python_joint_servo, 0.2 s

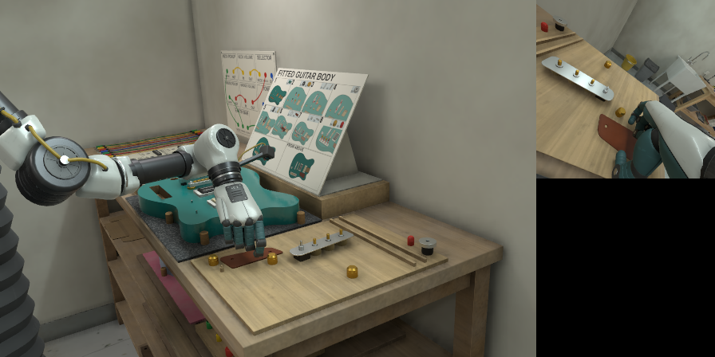R joints 13 29 70 -5 -100 113, 344 -557 859, 0 0 -100, -56 -83 0, 31, tips 16 15 108, 16 79 109, 6 44 74, -10 41 66, -21 39 59. Torso joints 457. Base. Camera -340 -1070 1272, 79 53 -30, 54 -84 -7
arm.servo_j([0.219, 0.511, 1.227, -0.095, -1.752, 1.971])
arm.gripper.move(0.031)
arm.move_thumb(0.016, 0.015, 0.108)
arm.move_index(0.016, 0.079, 0.109)
arm.move_middle(0.006, 0.044, 0.074)
arm.move_ring(-0.010, 0.041, 0.066)
arm.move_little(-0.021, 0.039, 0.059)
torso.move(0.457)
base.move(0.000, 0.000, 0.000)

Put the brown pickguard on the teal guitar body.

arm.servo_j([0.221, 0.498, 1.182, -0.107, -1.710, 1.979])
arm.gripper.move(0.027)
arm.move_thumb(0.016, 0.019, 0.107)
arm.move_index(0.017, 0.075, 0.108)
arm.move_middle(0.006, 0.044, 0.072)
arm.move_ring(-0.010, 0.041, 0.064)
arm.move_little(-0.021, 0.040, 0.057)
